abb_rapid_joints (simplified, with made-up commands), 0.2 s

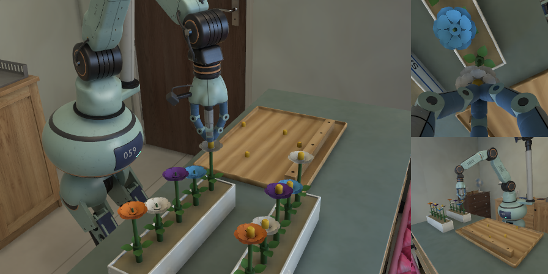R joints 22 19 92 4 61 -143, 466 -183 220, 1 0 -100, -49 87 0, 0, tips 0 -7 146, 5 3 147, -7 4 146. Torso joints 273. Base. Camera 918 -985 699, -44 77 -46, 87 48 -3
MoveAbsJ [21.7,19.3,92.1,3.8,60.9,-142.5], v10, fine, tool0;
g_MoveTo 0.0;
Set_thumb [0.0,-6.6,145.8];
Set_index [5.5,2.9,146.6];
Set_middle [-7.2,3.7,146.5];
Set_torso [273.0];
Set_base [0.0,0.0,0.0];

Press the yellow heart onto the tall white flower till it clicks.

MoveAbsJ [21.9,18.0,89.7,3.7,64.6,-142.5], v150, fine, tool0;
Set_thumb [0.0,-2.1,144.5];
Set_index [-2.2,-0.9,142.6];
Set_middle [0.4,0.0,142.6];
Set_base [0.0,-0.2,0.0];
